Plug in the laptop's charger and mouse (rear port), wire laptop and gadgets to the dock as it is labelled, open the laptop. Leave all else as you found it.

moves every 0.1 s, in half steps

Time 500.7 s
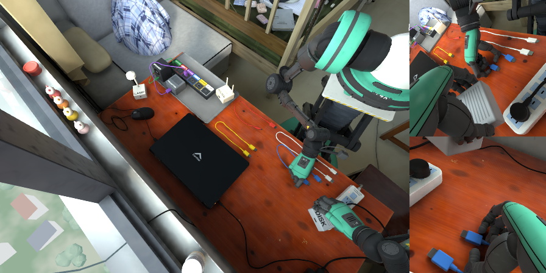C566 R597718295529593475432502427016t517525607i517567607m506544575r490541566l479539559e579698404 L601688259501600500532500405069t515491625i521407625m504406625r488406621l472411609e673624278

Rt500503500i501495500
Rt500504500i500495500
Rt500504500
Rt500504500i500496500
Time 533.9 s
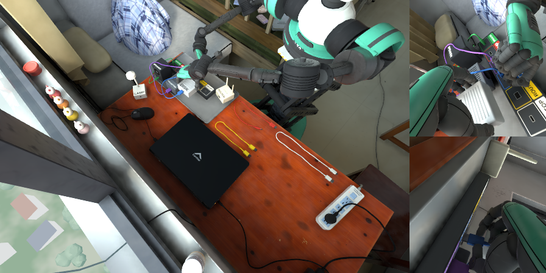C566 R475704418436537433573502431005t515533607i519560608m506545563r490543555l478542551e549677521 L477693401501600498571498430069t515490624i521407625m504406625r488406621l472411609e563618347

Lt507441476m500520498
hold
hold
hold
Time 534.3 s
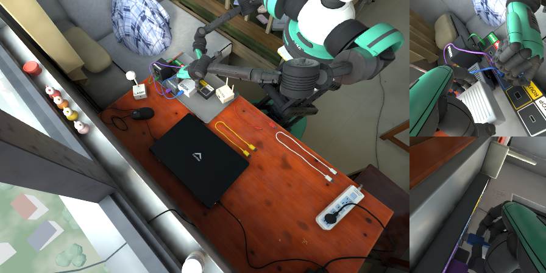C566 R475704418436537432573502432005t516533607i519560608m506545563r490543555l478542551e548677521 L477693401501600498571498430069t517490625i521406625m504406625r488406621l472411609e563618347

hold
R497502501
hold
Lt503441476
R497500501
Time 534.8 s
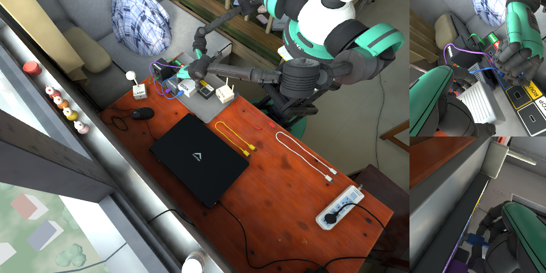C566 R475704418436537432574502432005t516533607i519560608m506545563r490543555l478542551e548677521 L477693401501600498571498430069t517490625i521407625m504406625r488406621l472411609e563618347

R497498501
R498498499499500497500
R498498499t505516491i503484489
hold
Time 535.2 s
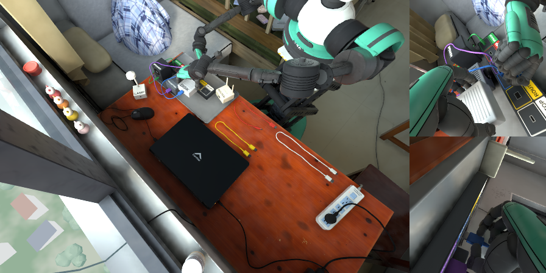C566 R475703418437538432573501432005t518533607i518559608m506545563r490543555l478542551e548677521 L477693401501600498571498430069t517490625i521407625m504406625r488406621l472411609e563618347

hold
hold
R499500502503500503500 Lt502441476
R500500500506500508500
